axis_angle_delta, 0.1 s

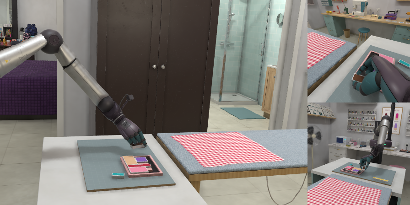R 738 -99 72, 58 -1 -81, -1 -100 1, 8, tips 15 32 124, 15 65 125, 7 45 63, -10 42 56, -22 41 51. Base. Camera 20 -1380 604, 50 84 -23, 86 -50 6

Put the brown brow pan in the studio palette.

position: -0.2 -3.1 -0.9; rotation: -0.01 0.01 -1.00 10.5; gripper: 0.0; thumb: 0.1 1.2 -0.4; index: 0.2 -1.3 -0.4; middle: 0.0 0.0 0.0; ring: -0.1 0.0 0.0; little: 0.1 0.0 0.0
base: 0.0 0.0 0.0
